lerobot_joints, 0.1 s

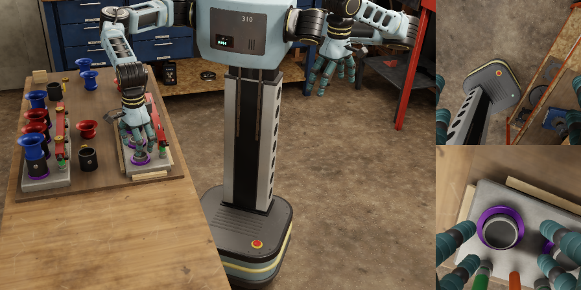R joints 95 27 -102 71 -82 82 -14, 569 -144 942, 0 0 -100, -53 -85 0, 57, tips 19 -37 131, 19 36 130, -19 36 131, -19 -36 131. L joints 127 83 -96 118 -71 114 9, 355 354 1132, 0 0 -100, 87 -50 0, 112, tips 19 66 131, 19 -66 131, -19 -66 131, -19 66 131. Torso joints 696. Base. Camera 1593 489 1702, -79 -30 -54, -35 93 1
{"right_j1.pos": 95.3, "right_j2.pos": 26.5, "right_j3.pos": -102.3, "right_j4.pos": 71.2, "right_j5.pos": -82.5, "right_j6.pos": 81.8, "right_j7.pos": -14.1, "right_grip.pos": 51, "right_thumb_x.pos": 18.6, "right_thumb_y.pos": -36.7, "right_thumb_z.pos": 130.7, "right_index_x.pos": 18.6, "right_index_y.pos": 36.2, "right_index_z.pos": 130.5, "right_middle_x.pos": -18.6, "right_middle_y.pos": 36.4, "right_middle_z.pos": 130.5, "right_ring_x.pos": -18.6, "right_ring_y.pos": -36.2, "right_ring_z.pos": 130.6, "left_j1.pos": 126.6, "left_j2.pos": 82.6, "left_j3.pos": -95.7, "left_j4.pos": 117.7, "left_j5.pos": -70.5, "left_j6.pos": 114.2, "left_j7.pos": 9.2, "left_grip.pos": 100, "left_thumb_x.pos": 18.6, "left_thumb_y.pos": 66.1, "left_thumb_z.pos": 131.0, "left_index_x.pos": 18.6, "left_index_y.pos": -66.1, "left_index_z.pos": 131.1, "left_middle_x.pos": -18.6, "left_middle_y.pos": -66.1, "left_middle_z.pos": 131.0, "left_ring_x.pos": -18.6, "left_ring_y.pos": 66.1, "left_ring_z.pos": 131.0, "t1.pos": 695.7, "forward.pos": 0.0, "left.pos": 0.0, "turn_left.pos": 0.0}

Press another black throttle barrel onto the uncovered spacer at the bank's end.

{"right_j1.pos": 98.2, "right_j2.pos": 38.3, "right_j3.pos": -102.5, "right_j4.pos": 83.2, "right_j5.pos": -82.9, "right_j6.pos": 83.2, "right_j7.pos": -11.5, "right_grip.pos": 44, "right_thumb_x.pos": 18.6, "right_thumb_y.pos": -31.6, "right_thumb_z.pos": 130.7, "right_index_x.pos": 18.6, "right_index_y.pos": 29.2, "right_index_z.pos": 130.5, "right_middle_x.pos": -18.6, "right_middle_y.pos": 29.4, "right_middle_z.pos": 130.5, "right_ring_x.pos": -18.6, "right_ring_y.pos": -29.2, "right_ring_z.pos": 130.6, "left_j1.pos": 126.6, "left_j2.pos": 82.5, "left_j3.pos": -95.7, "left_j4.pos": 117.7, "left_j5.pos": -70.5, "left_j6.pos": 114.2, "left_j7.pos": 9.3, "left_grip.pos": 100, "left_thumb_x.pos": 18.6, "left_thumb_y.pos": 66.1, "left_thumb_z.pos": 131.0, "left_index_x.pos": 18.6, "left_index_y.pos": -66.1, "left_index_z.pos": 131.1, "left_middle_x.pos": -18.6, "left_middle_y.pos": -66.1, "left_middle_z.pos": 131.0, "left_ring_x.pos": -18.6, "left_ring_y.pos": 66.1, "left_ring_z.pos": 131.0, "t1.pos": 695.6, "forward.pos": 0.1, "left.pos": 0.3, "turn_left.pos": 0.0}
